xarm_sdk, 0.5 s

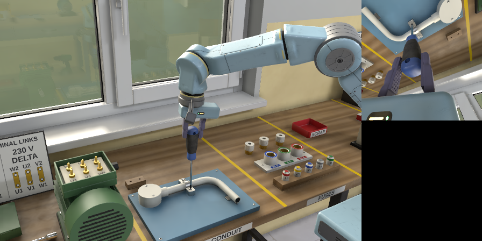R 421 506 221, 3 10 -99, 30 95 10, 32. Base. Camera -308 925 651, 79 -44 -42, -48 -88 1
arm.set_servo_cartesian([421.4, 505.7, 220.7, 174.2, 0.0, 162.4])
arm.set_gripper_position(383)
base.move(0.0, 0.0, 0.0)

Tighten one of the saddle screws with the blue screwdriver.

arm.set_servo_cartesian([421.1, 507.2, 219.6, 174.2, 0.1, 157.4])
arm.set_gripper_position(0)
